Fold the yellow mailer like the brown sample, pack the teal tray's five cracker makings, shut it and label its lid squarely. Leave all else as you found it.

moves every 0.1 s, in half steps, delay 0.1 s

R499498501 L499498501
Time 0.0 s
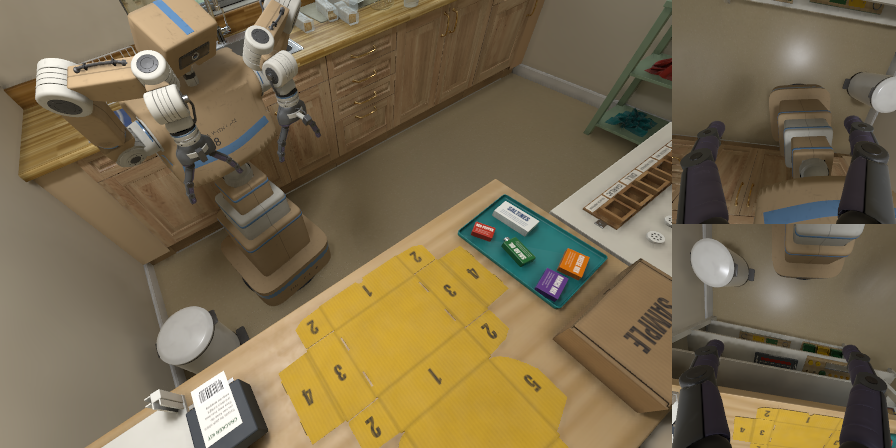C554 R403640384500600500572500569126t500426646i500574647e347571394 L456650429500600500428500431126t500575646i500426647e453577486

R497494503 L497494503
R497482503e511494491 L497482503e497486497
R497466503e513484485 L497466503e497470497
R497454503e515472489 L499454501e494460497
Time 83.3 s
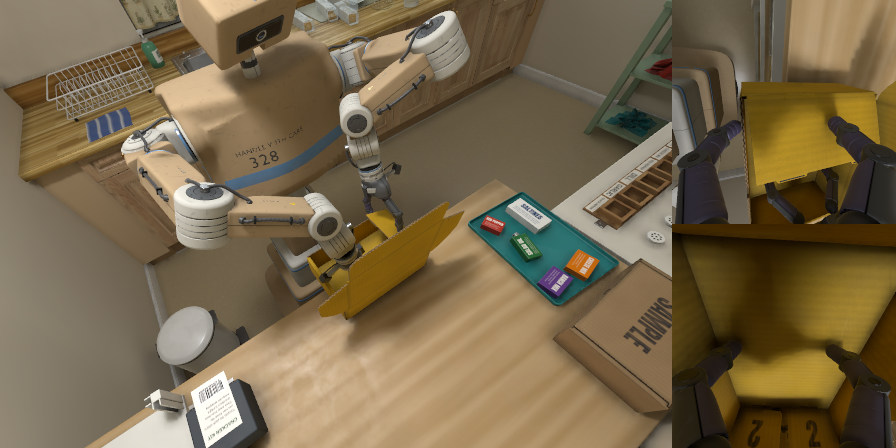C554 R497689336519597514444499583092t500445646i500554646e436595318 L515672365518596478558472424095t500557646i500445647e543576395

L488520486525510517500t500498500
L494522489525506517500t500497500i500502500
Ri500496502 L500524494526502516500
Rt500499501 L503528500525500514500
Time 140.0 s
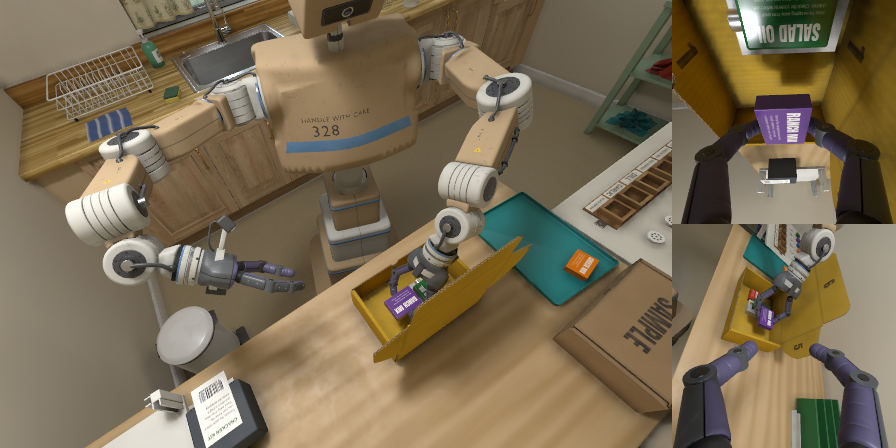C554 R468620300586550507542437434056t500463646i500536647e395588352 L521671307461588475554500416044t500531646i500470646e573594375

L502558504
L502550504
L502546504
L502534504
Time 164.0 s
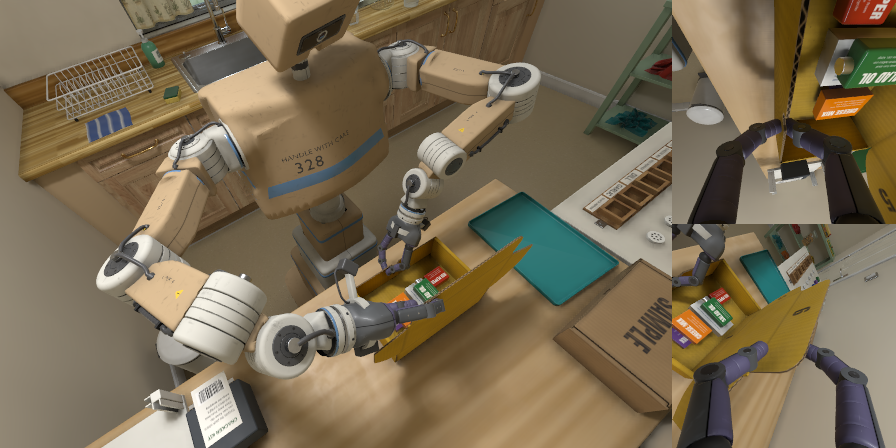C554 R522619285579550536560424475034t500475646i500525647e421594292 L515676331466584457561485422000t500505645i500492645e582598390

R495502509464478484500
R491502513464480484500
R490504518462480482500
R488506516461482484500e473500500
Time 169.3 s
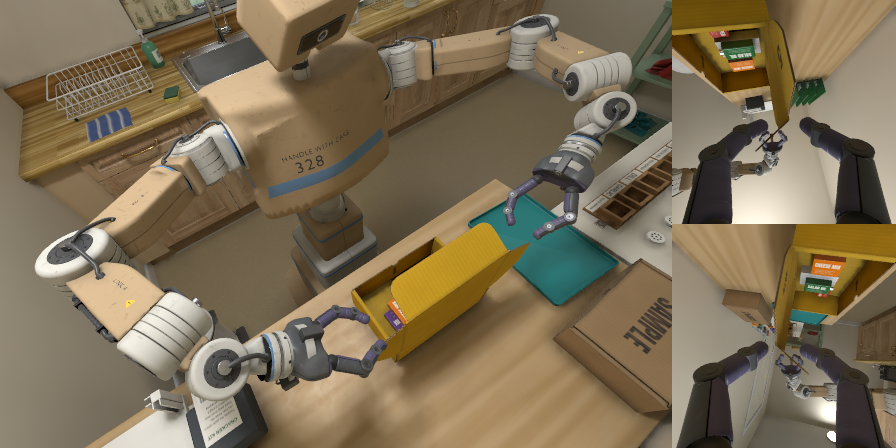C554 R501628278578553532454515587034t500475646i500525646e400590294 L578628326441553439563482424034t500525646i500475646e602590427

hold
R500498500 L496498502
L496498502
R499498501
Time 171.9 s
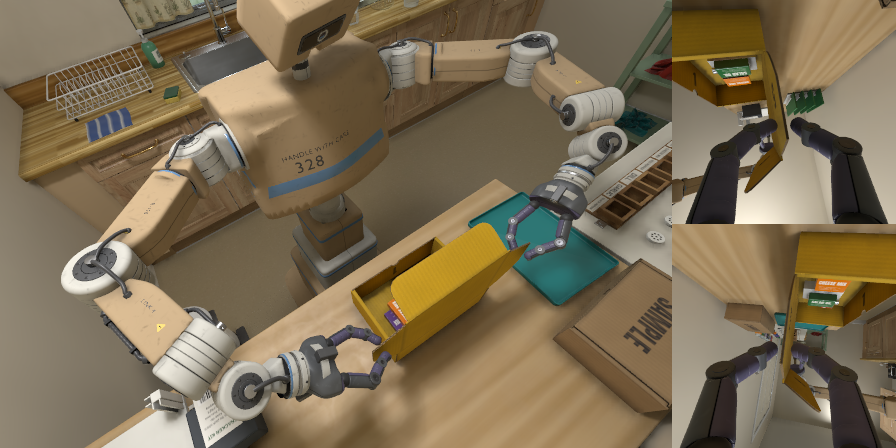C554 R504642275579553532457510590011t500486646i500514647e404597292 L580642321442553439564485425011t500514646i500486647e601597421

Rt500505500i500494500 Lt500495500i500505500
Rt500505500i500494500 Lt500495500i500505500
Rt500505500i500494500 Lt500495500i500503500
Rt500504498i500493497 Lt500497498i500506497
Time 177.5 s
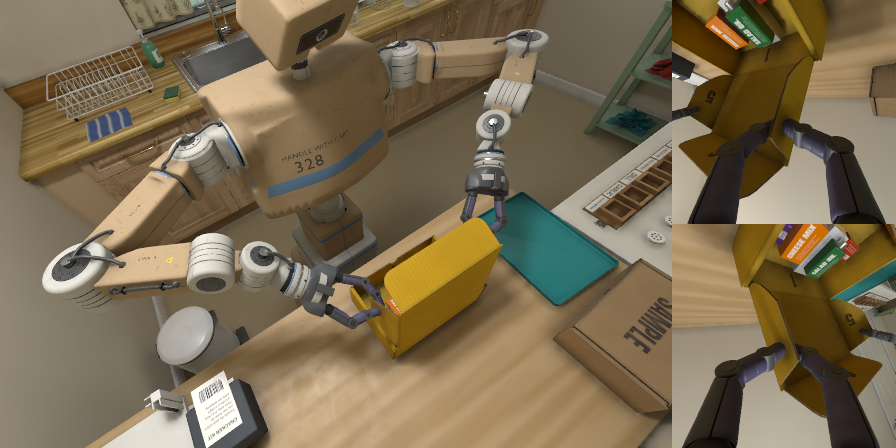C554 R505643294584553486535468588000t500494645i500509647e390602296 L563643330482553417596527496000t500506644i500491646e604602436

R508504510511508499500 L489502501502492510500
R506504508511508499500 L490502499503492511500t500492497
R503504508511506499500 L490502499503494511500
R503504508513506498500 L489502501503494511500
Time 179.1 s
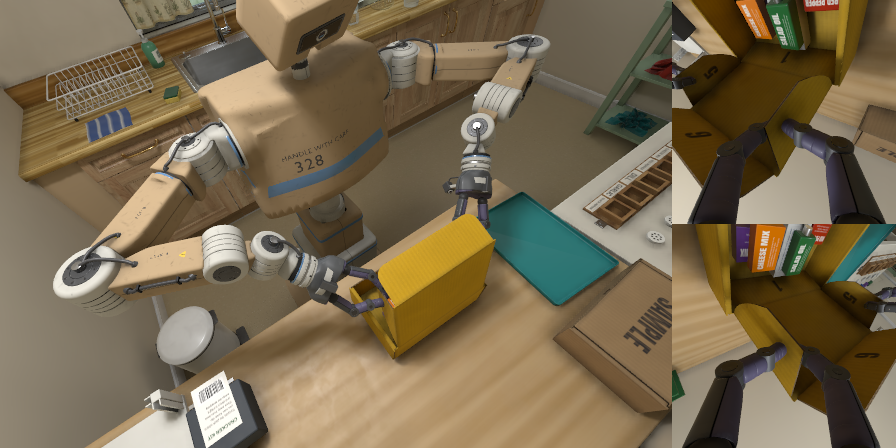C554 R507645299583553484549443565000t500495645i500511648e395603294 L557645330484553417583553518000t500506644i500490647e604603431

Lt500493498i500522488
R502502504
R499506510501498496500 L490504508499502501500e502502504
R495510517501498493500 L487508515496502502500e501506511
R493512523501498493500 L484512518493502502500
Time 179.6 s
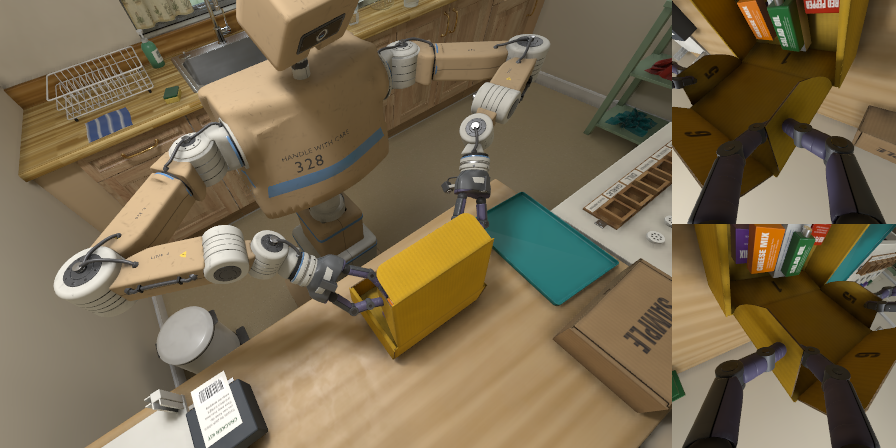C554 R506646300584552484549442566000t500494645i500511648e395603294 L557645331484552416583553517000t500506644i500490647e604603432

R493514526501496490500e485520508 L483514519493504502500
R493516526497494489500e476530508 L484516518492506500500
R490518523495494488500e477538514 L487516518487506499500
R491518522495494488500i500473485 L485518516486504498500
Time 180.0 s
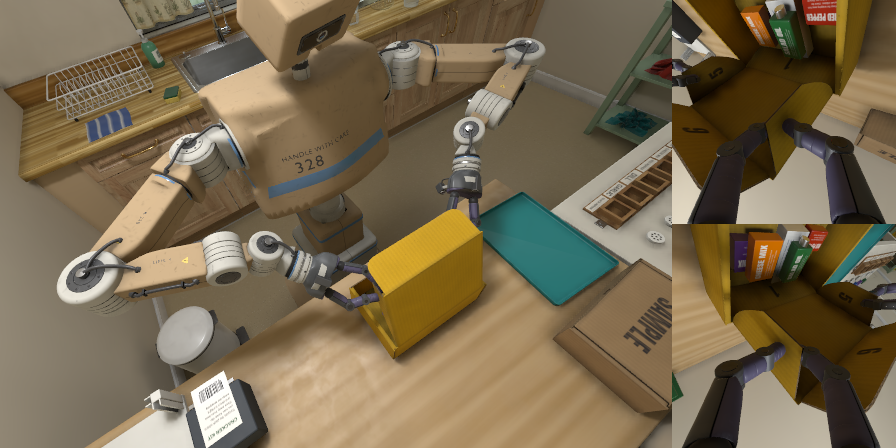C554 R504649304587547483545442568001t500493645i500511648e391608296 L554648334483547414583554513000t500506645i500490647e604607436

R493518520494494486500 L487518515487504496500
R494520519492492488500 L487520515487506496500i500523487
R494522519492490488500 L488520513487508496500
R495522517491490486500 L489522512486508498500
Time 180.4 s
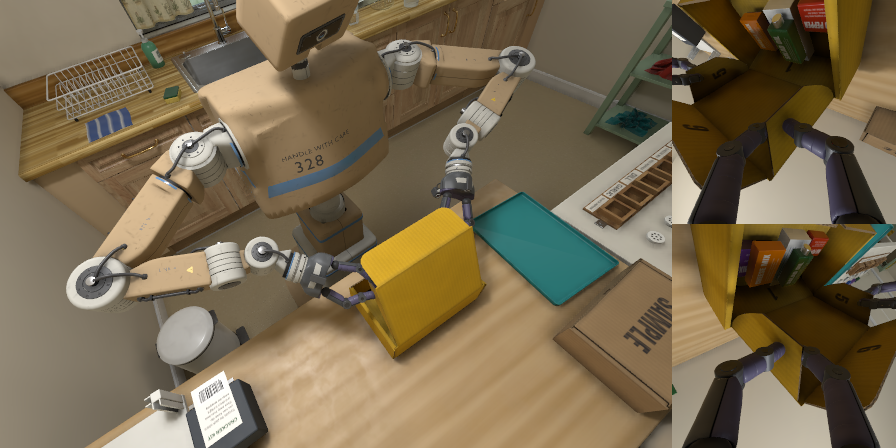C554 R502653307590539482539444573001t500493645i500511648e386615299 L552652338483539410585552506000t500507645i500490647e604615443

R494522516491492486500 L491522510484508497500
R494524516491492486500 L491524510486508495500
R495524514491490486500 L491524510486508495500
R496522513489490488500 L490522508487506494500
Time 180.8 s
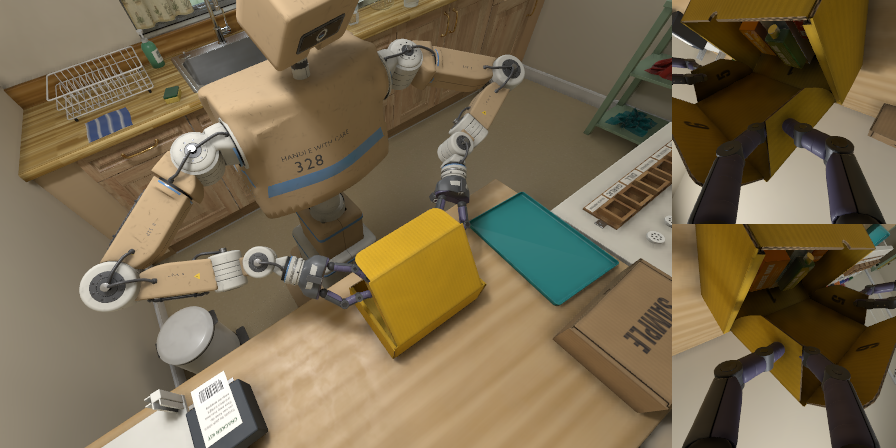C554 R501657309594530482532448579002t500493646i500511648e382623302 L551656340481531407587549498001t500506645i500489647e602623448

R496520510491492489500 L492522506487506494500
R498518509491492489500 L493520505487506494500t500494498i500524486
R499518510490490491500 L493520505488506492500
R499518510490490491500 L493520505490508493500
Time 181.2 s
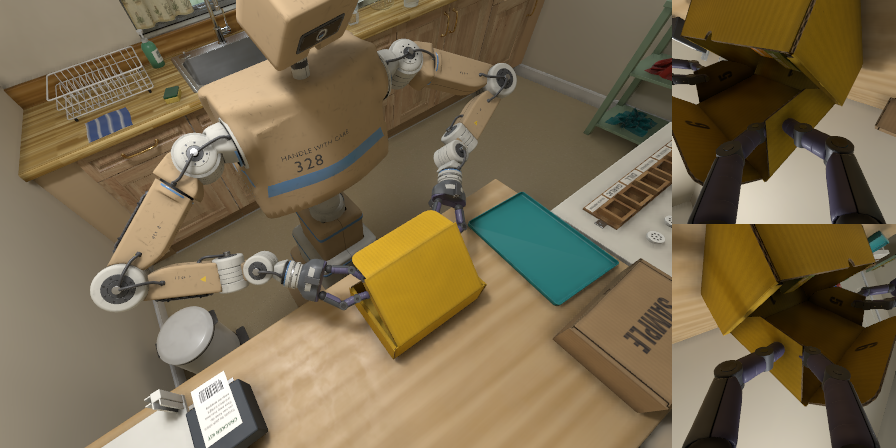C554 R499661310596524482527454584003t500492646i500512648e381629305 L551660342480523405590543492001t500506645i500489647e600629450

R499518510490492491500 L493520505490508493500
R499516510490492491500 L493520505488506492500
R498516509490490491500 L493520505488506492500
R498516509490490491500 L493520505490506493500
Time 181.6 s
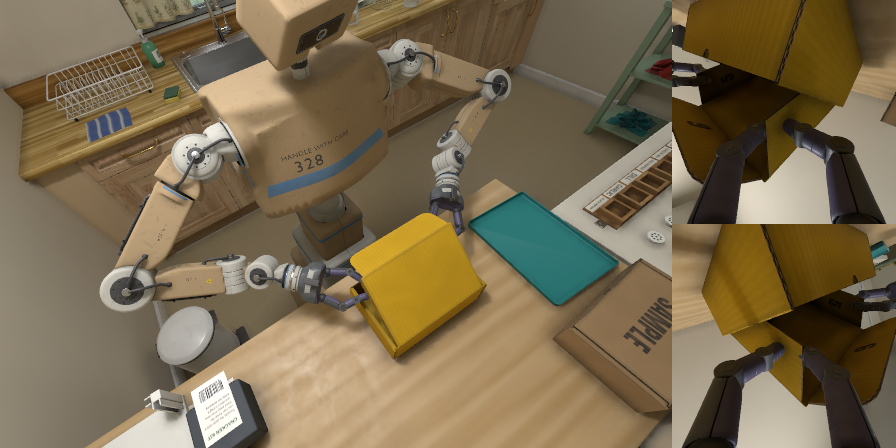C554 R499664311597518482523461589003t500492646i500512648e381633307 L550664343479517404592536487001t500506645i500489647e598633452

R499514510491490492500 L495518503491506495500
R500510508495492493500 L495512503494506495500
hold
hold
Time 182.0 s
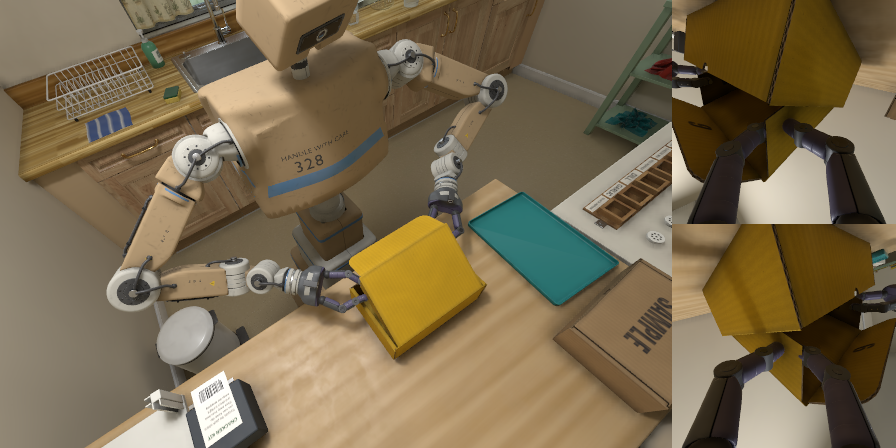C554 R498667311598513483521466592003t500492646i500512648e381636309 L550666344479513403594531483002t500507645i500489647e596636452

hold
Lt500497499i500513494
Lt500499500i500501500
Lt500502500i500498500
Lt500505500i500496499
Lt500513501i500492499
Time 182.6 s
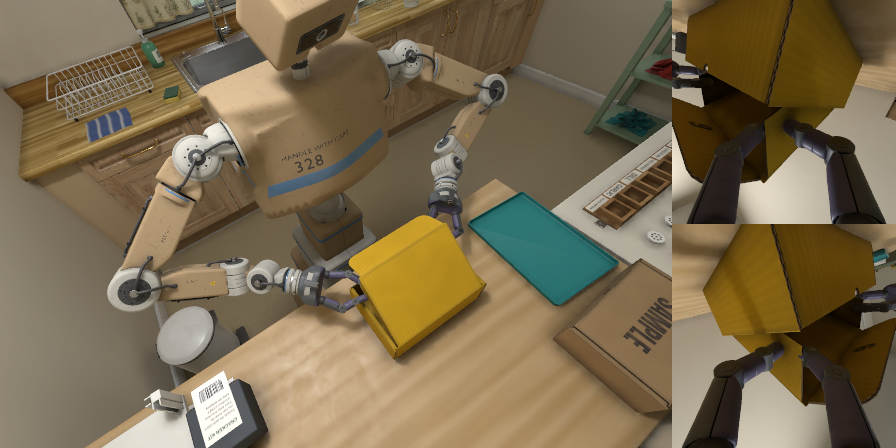C554 R498667311598513483521466592003t500492646i500512648e381636309 L550666344478513403594531483005t500507644i500486648e596636452

Lt500523501i500479498
Lt500539500i500469498
R500500506501494499500 Lt500537498i500477499
Lt500524498i500488500
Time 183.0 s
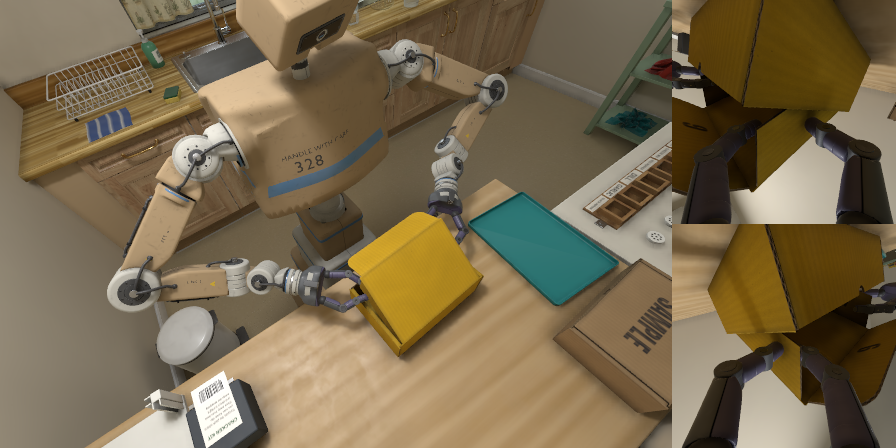C554 R498667312598512484519466592002t500491646i500510648e381636309 L549667344477513404593531482059t500539646i500463647e596635452

Lt500501500
Lt500492502
Lt500491502
Li500501500
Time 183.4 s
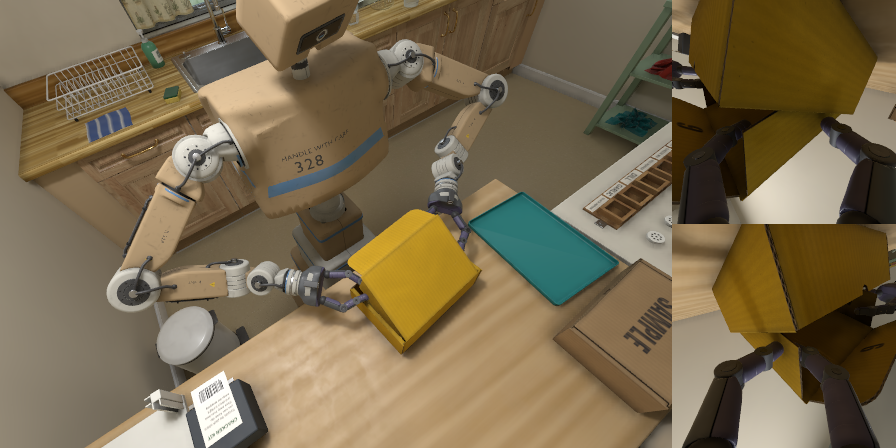C554 R498667312598512485518466592001t500491646i500509648e381635309 L549667344477513404593531482073t500546646i500456647e596636452

L499496504
L497496506501500499500
L496496507
L494494513501502496500
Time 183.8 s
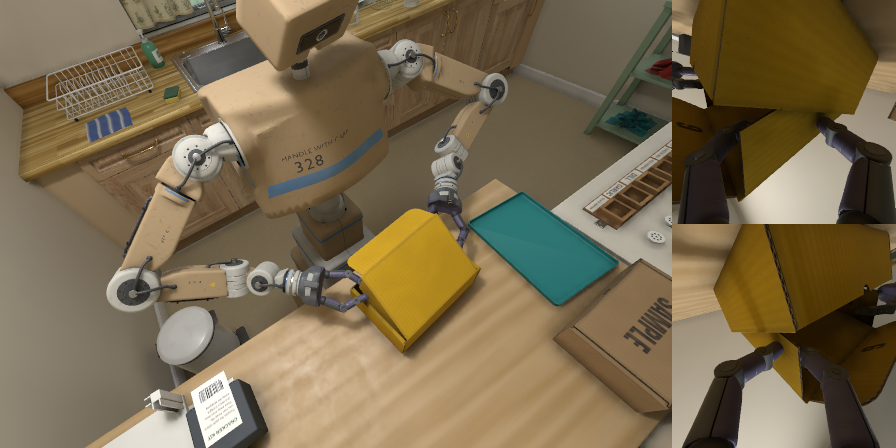C554 R498667312598512485518466592001t500491646i500509648e381635309 L549666344477514404593531482071t500544646i500457647e596635452

L490494523500502492500
L488498535499502489500
L488500546497502489500
L507498552497500492500
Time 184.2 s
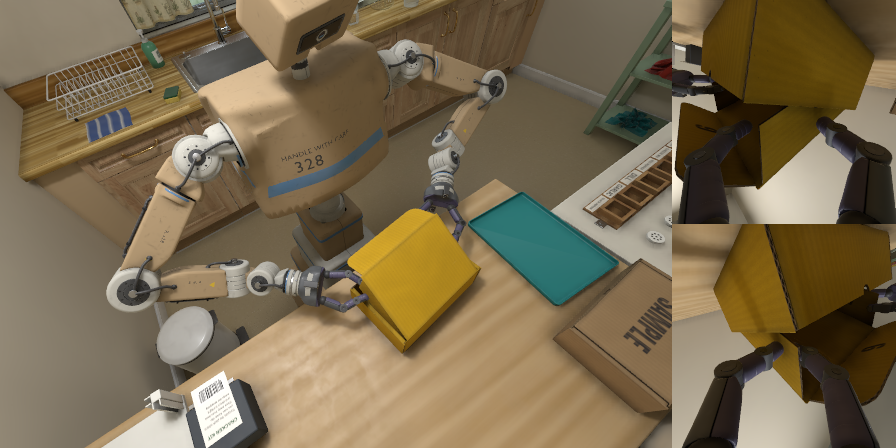C554 R498667312598512485518466592001t500491646i500509648e381635309 L547666351477515404595523480070t500544646i500457647e596634458

L537492555498500496500
L550474543507510493500
L547448523519526482500
L531430504530540470500
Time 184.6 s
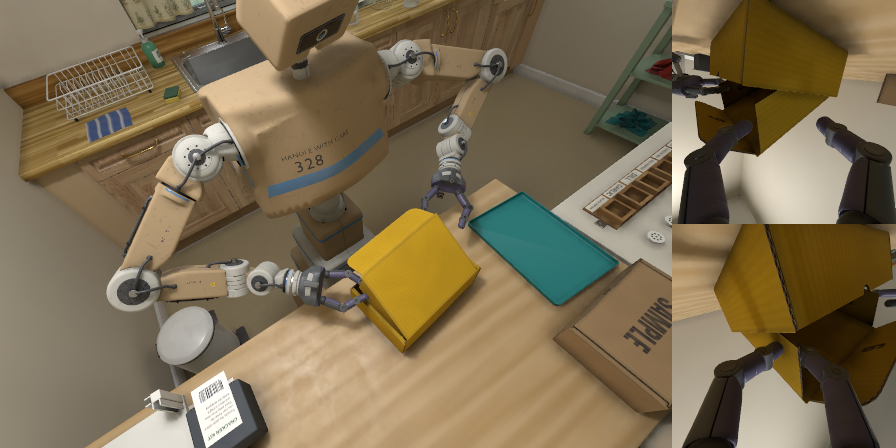C554 R498667312598512485518466592001t500491646i500509648e381635309 L555663360473519406595519476070t500544646i500457647e597625467

L518424492538548464500
R499498501 L510420482540550461500
Re503498497 L509416475543550458500e536446382
L491420465545550459500
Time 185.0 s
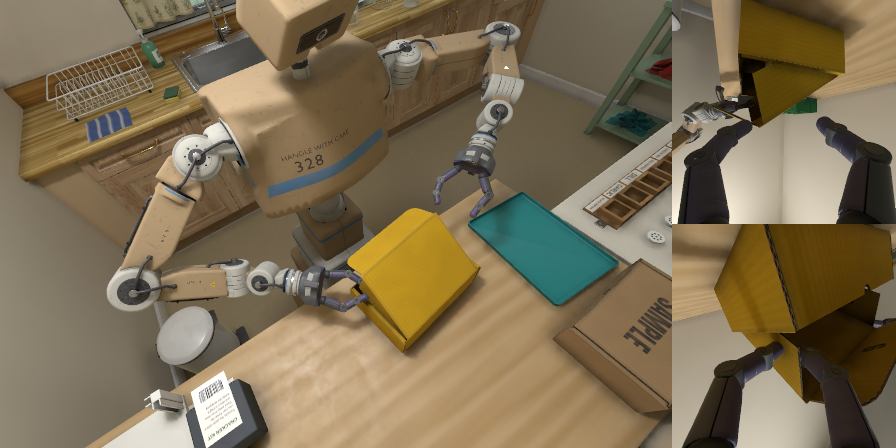C554 R498667312598512485518466592001t500491646i500509648e381635309 L558648358453551428585505447070t500544646i500457647e601608466

L456438453539544462500
L423462445531538469500
L406482440526530475500
L405494441522524479500
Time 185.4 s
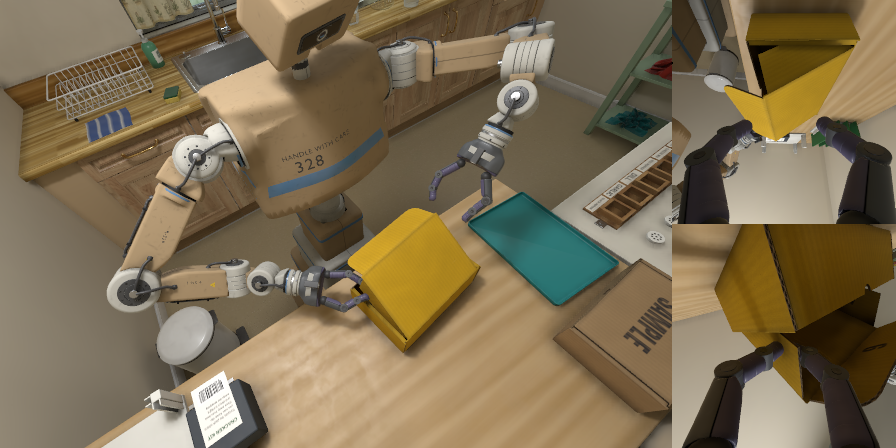C554 R499667312598512485518466592001t500491646i500509648e381635308 L548638348451578461565503424070t500544646i500457647e603594430

L408502444517522481500
L418512453513518485500
L439528466508510491500e445488429
L461538478503504497500
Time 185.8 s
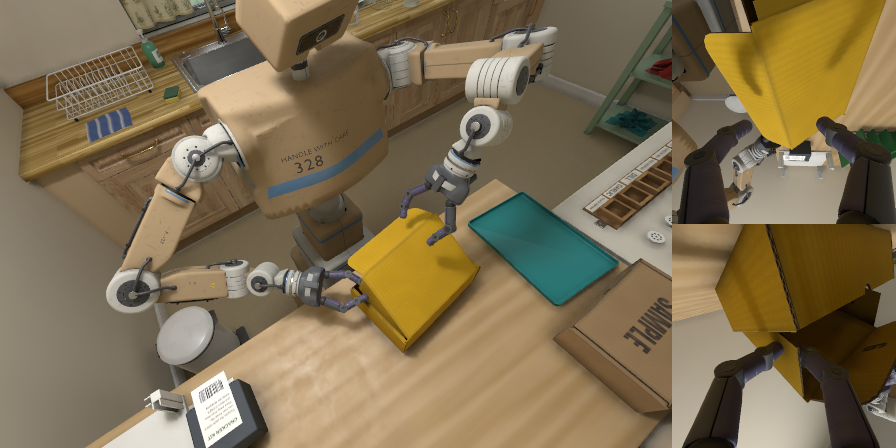C554 R498667312598512485518466592001t500491646i500509648e381635308 L529641337457588479554506416070t500544646i500457647e588584401

L474538487
L480534493
L491516498
hold
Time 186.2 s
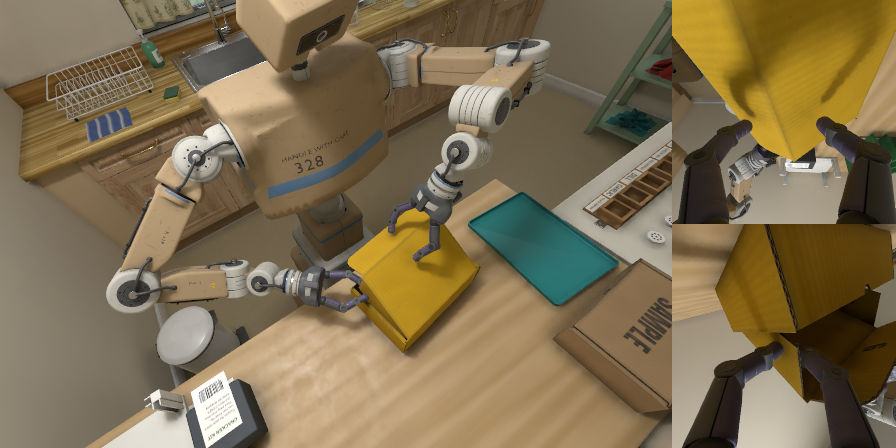C554 R498667312598512485518466592001t500491647i500509648e381635308 L523649334457588480553507416070t500544646i500457647e583587394

hold
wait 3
L502498504
hold
hold
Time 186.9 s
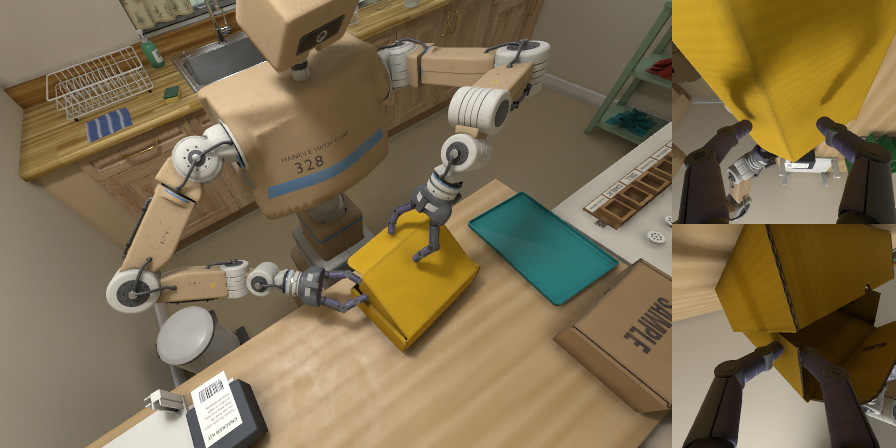C554 R498667312598512485518466592001t500491647i500509648e381635308 L524649333457588480553506416070t500544646i500457647e583588394

hold
R500498506500498500500t500507498i500484492
R500498506497498500500t500501500i500497499
R500496506496498502500t500498500i500502500
R502496507496498502500t500496500i500504500
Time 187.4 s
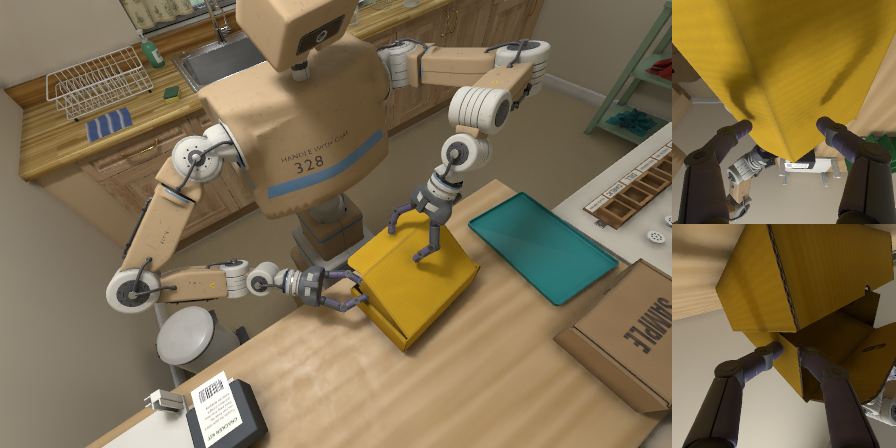C554 R498667312598513486518467593003t500491647i500510648e381635308 L524649334457588480553506416070t500544646i500457647e583588394

R502496507494498500500t500492500i500507499
Rt500482499i500519498
R502496504496500502500t500480498i500515498
R502496504496500502500t500488499i500509499
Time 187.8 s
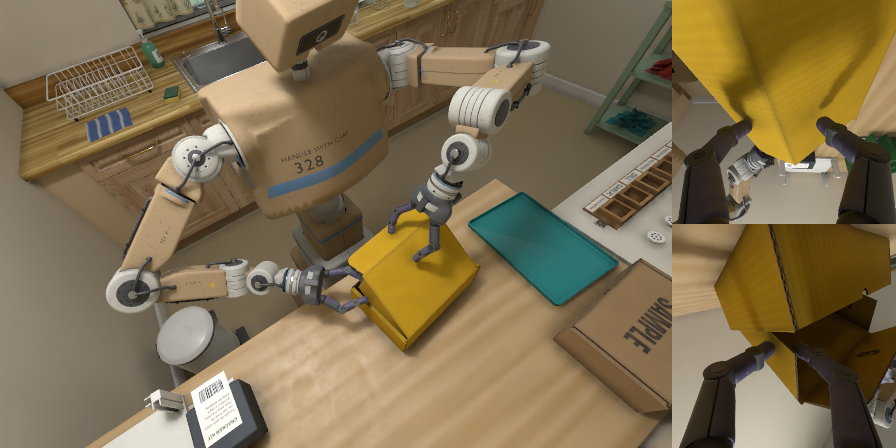C554 R498667313598513486517470594026t500478646i500521647e381635308 L524649334457588480553506416070t500544646i500457647e583588394

R500496506494500500500t500498500
R499498507494498500500t500503500
R492498515493498502500t500503500
R483500522489498503500
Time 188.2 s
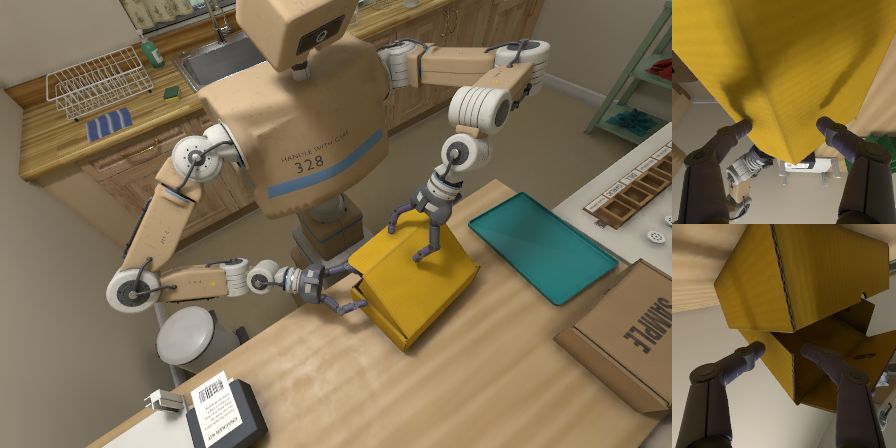C554 R498667314598513486517474595038t500472646i500526646e381635308 L524649334457588480553506416070t500544646i500457647e583588394

R469500526487498502500
R456498519489500501500
R442496493
R439490466494496500500
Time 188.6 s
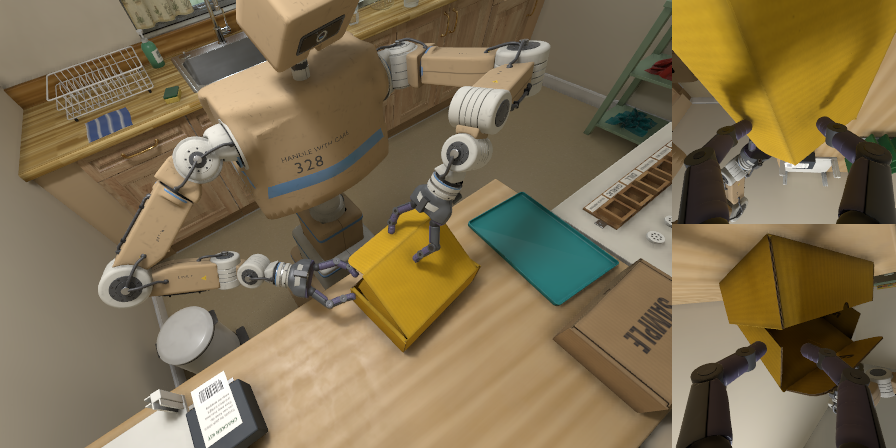C554 R490667318598514486516482597037t500473646i500526646e376634311 L524649334457588480553506416070t500544646i500457647e583588394

R466484440476478506500
R499482424455462511500
R527480414440450513500
R544480416434444516500e557470449
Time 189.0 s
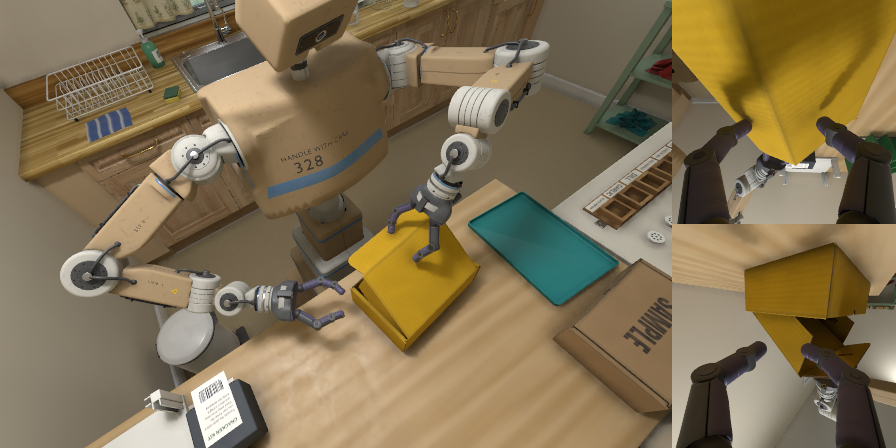C554 R485665304599517502497505600037t500473646i500526646e369622311 L524649334457588480553506416071t500544646i500457647e583588394

R551478417433442518500e583470437 L502498504
R551478419431442516500e604462435
R556478426431442516500
R560478436431442516500
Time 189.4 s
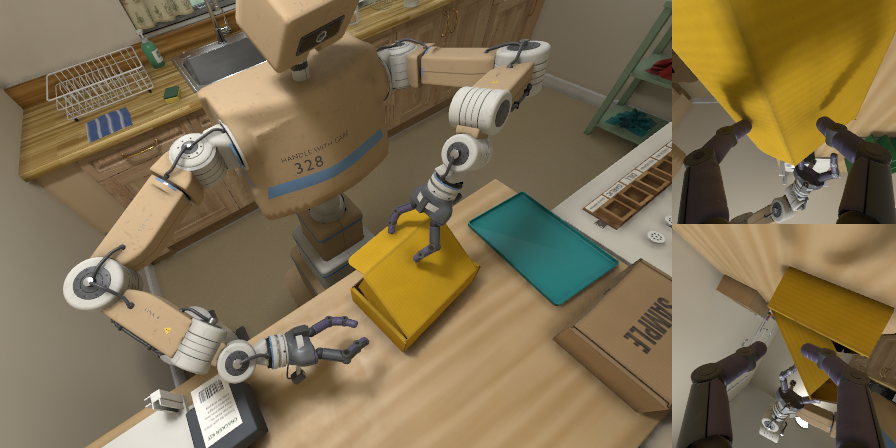C554 R495662286588536530454549574037t500473646i500526646e385615299 L524649334457588480553506416071t500544646i500456647e583588394

R567484458431444516500
R573492482431444516500
R581500503429444517500
R587504519429444517500 Li500501500
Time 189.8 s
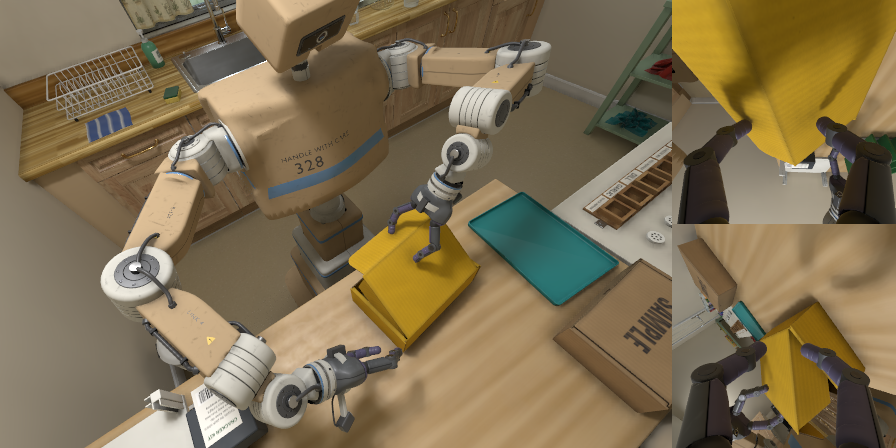C554 R510660278567563540427566517037t500473646i500526646e417600291 L524649334457588480553506416071t500544646i500457647e583588394

R591508528429442517500
R591512533431446516500 Li500501500
R587524546443456513500
R580536561461468508500
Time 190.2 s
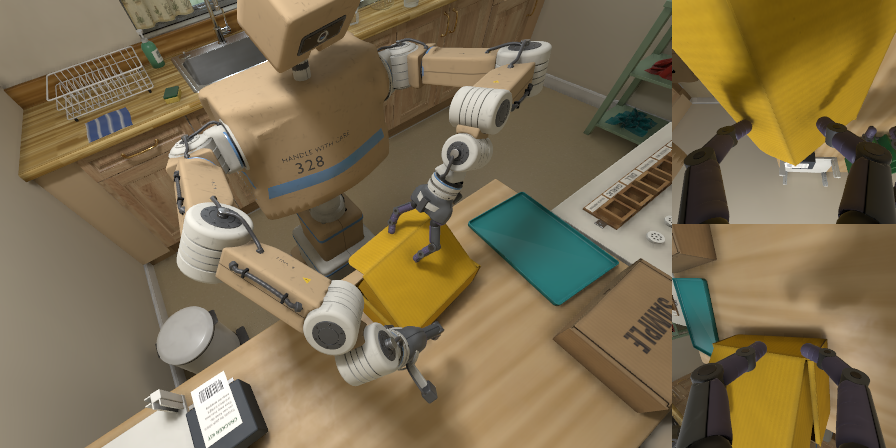C554 R531664284542588522428547450037t500473646i500526646e453587304 L524649334457588480553506416071t500544646i500457647e583587394

R569546573480484504500e576536550
R556550575493496502500e559546537 Li500501500
R543546568
R534534555
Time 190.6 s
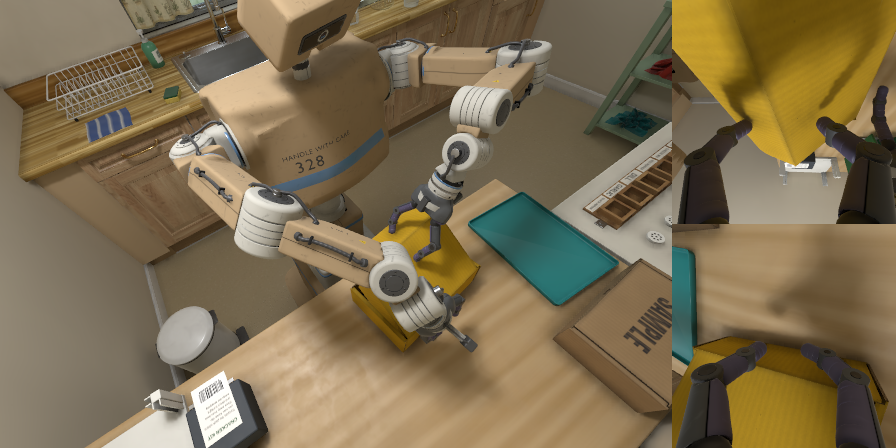C554 R544673297538591517431540440037t500473646i500526646e464592311 L524649334457588480553506416070t500544646i500457647e583587394

R517518532
R503504511
hold
hold
hold
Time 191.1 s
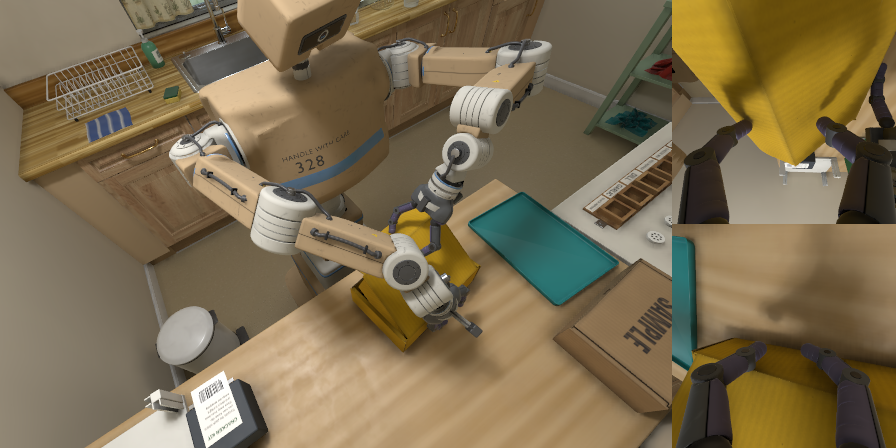C554 R548677303539591517431541440037t500473646i500526646e469596315 L524649334457588480553506416070t500544646i500457647e583587394

hold
R495496503
R493496502
hold
hold
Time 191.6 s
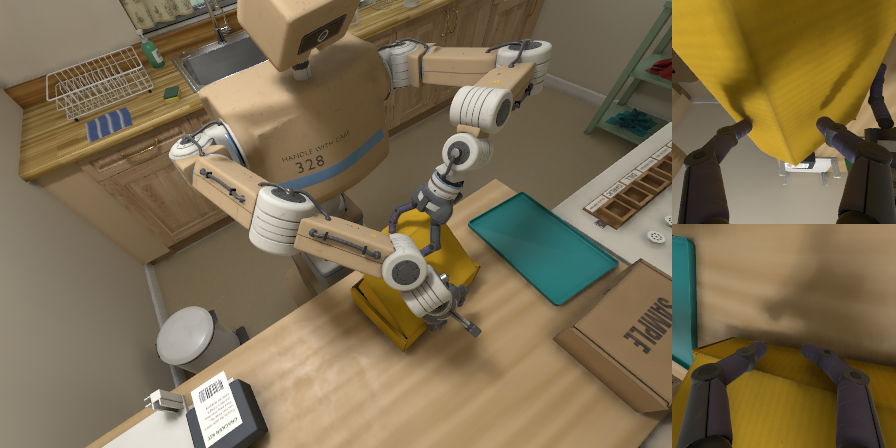C554 R547677303539591517431541440037t500473646i500526646e468596315 L524649334457588480553506416070t500544646i500457647e583587394

hold
R489498509 L496498504497496497500
R484498515499502499500 L496500507496492496500
R486496512 L496500507496490496500
L496500507497492497500
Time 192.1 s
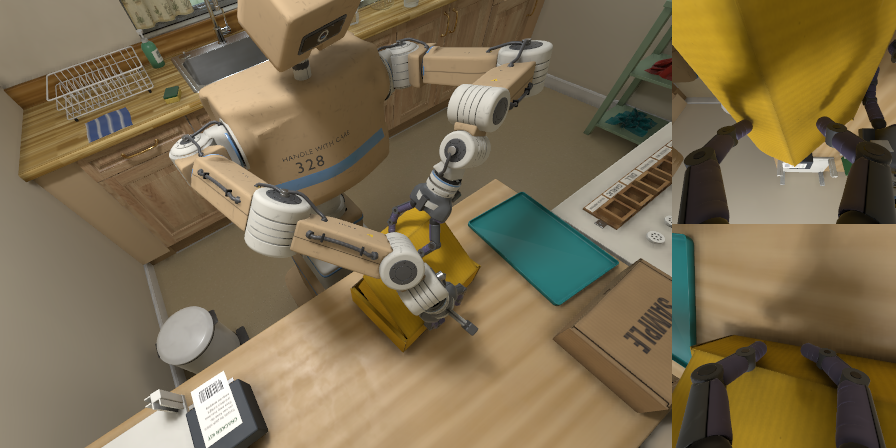C554 R546677304539591516430541441037t500473646i500526646e466594312 L524649335460588476557504418070t500544646i500457647e584588395

L496500507497492497500
L496500507496490496500
L495500509494490497500
L496502507494490497500
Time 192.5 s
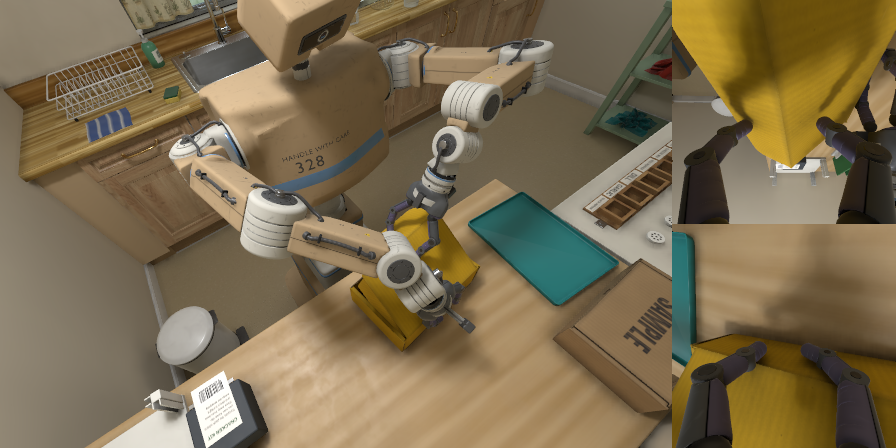C554 R546677304539591516431541441037t500473646i500526646e466594312 L524649335463589472561501421070t500544646i500457647e585588395

L499504504494494495500
L499506501493498493500
L500508500491498492500
L501508499490498491500
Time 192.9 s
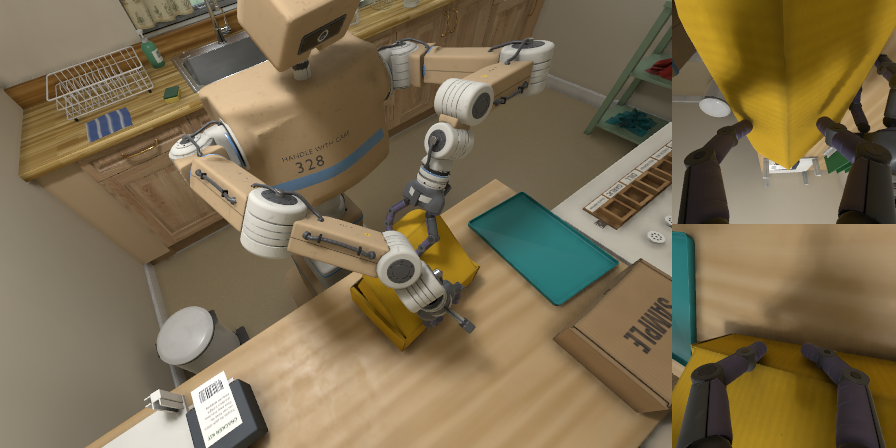C554 R546677304539591516431541441037t500473646i500526646e466594312 L524651336467588466565495424070t500544646i500457647e586588396

Ri500499501 L503508497490500491500
L503512494490500491500
L507518490491500492500
Ri500499500 L511522488491500492500
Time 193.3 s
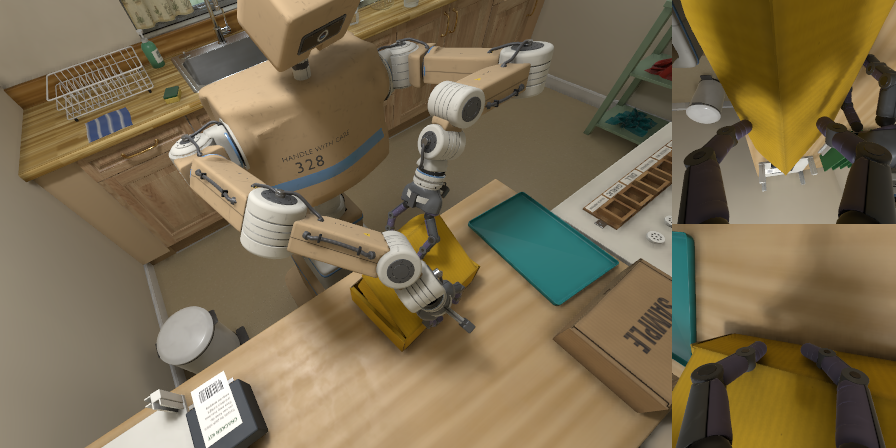C554 R546677304539591516431541441037t500473646i500526647e466594312 L525653335473587459565485425071t500544646i500457646e585589396

L511524488491500492500i500501500
L507524493491500492500
Ri500499499 L501522499490500491500i500503500
L497516503488500489500i500505500
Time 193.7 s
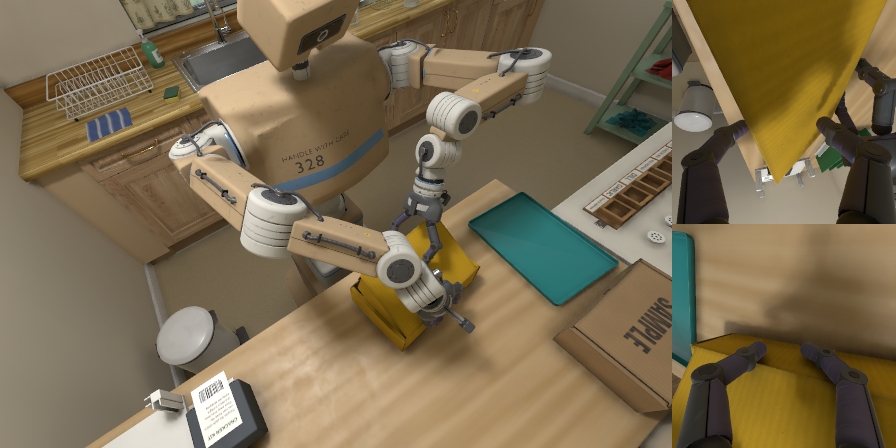C554 R545677304539591516431541441036t500473646i500526647e466594312 L527658332477586454564478426074t500544646i500454646e586592395

L495514506488500489500i500506500
L495512506490500491500i500507500
L495512506490500491500i500507501
Ri500501500 L495512506490498491500i500507501
